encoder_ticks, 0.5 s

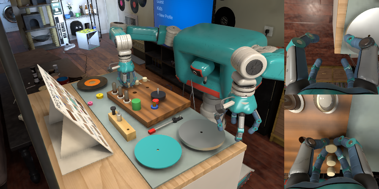R joints 94 60 -70 107 -80 92 24, 458 -197 64, 0 0 -100, -72 -70 0, 19, tips 0 -15 123, 15 0 123, 0 17 123, -18 0 123. L joints 87 84 -60 97 -76 102 -15, 470 403 135, 1 0 -100, 64 -77 1, 70, tips 0 42 123, 42 0 123, 0 -42 123, -42 0 123. Torso joints 275. Base. Camera 1015 682 584, -52 -70 -49, -78 62 -6
3117,2733,1253,3271,1139,3098,2317,19,0,-15,123,15,0,123,0,17,123,-18,0,123,3041,3007,1370,3148,1178,3212,1875,70,0,42,123,42,0,123,0,-42,123,-42,0,123,275,0,0,2048

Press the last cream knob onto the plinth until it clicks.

3111,2734,1250,3274,1133,3092,2317,3,-1,5,111,-11,2,106,-4,-14,101,13,2,102,3042,3007,1370,3148,1178,3212,1875,70,0,42,123,42,0,123,0,-42,123,-42,0,123,275,0,0,2048
